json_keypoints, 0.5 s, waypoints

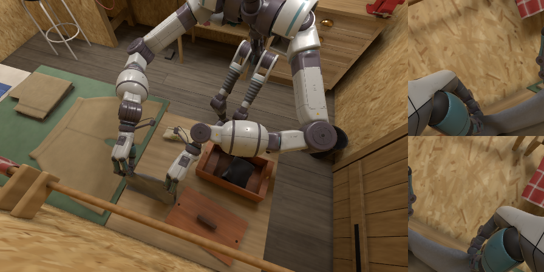R 941 -37 900, 40 33 -85, 83 27 49, 0, tips 22 50 152, 33 67 154, 6 62 152. L 884 141 897, 51 -3 -86, -83 -28 -49, 0, tips 22 -51 153, 30 -69 155, 6 -68 154. Camera 974 356 1690, -40 -27 -88, -59 81 2
{"right": {"points": [893.1, -76.8, 1002.9, 933.2, -39.8, 895.5, 949.7, -34.4, 905.4], "thumb": [22.1, 49.9, 152.0], "index": [32.6, 66.6, 154.4], "middle": [5.8, 62.4, 152.1]}, "left": {"points": [822.6, 144.9, 999.9, 876.1, 138.3, 892.2, 892.7, 143.8, 901.9], "thumb": [21.7, -51.0, 152.7], "index": [30.3, -69.0, 154.8], "middle": [5.5, -67.9, 153.6]}}

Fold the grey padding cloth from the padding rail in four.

{"right": {"points": [840.3, -90.6, 992.4, 881.0, -53.1, 885.5, 897.5, -47.7, 895.5], "thumb": [24.9, 75.5, 141.0], "index": [28.9, 48.3, 146.2], "middle": [6.4, 57.1, 149.3]}, "left": {"points": [770.5, 130.4, 989.9, 823.8, 124.9, 882.1, 840.7, 130.5, 892.1], "thumb": [22.7, -63.0, 148.7], "index": [28.9, -59.1, 151.9], "middle": [5.8, -65.5, 153.2]}}
